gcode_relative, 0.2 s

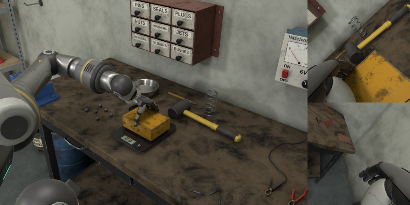R 535 -291 251, 0 0 -100, 100 0 0, 81, tips 13 -10 103, 18 89 104, 3 90 105, -11 90 102, -24 88 86. L 582 434 69, 3 -1 -100, -71 -70 -1, 81, tips 13 20 98, 17 -98 99, 3 -97 101, -11 -97 98, -24 -89 85. Camera 552 -567 728, 5 86 -51, 100 -6 0

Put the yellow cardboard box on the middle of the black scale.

T2 G91 G1 X-1.1 Y2.4 Z-6.9
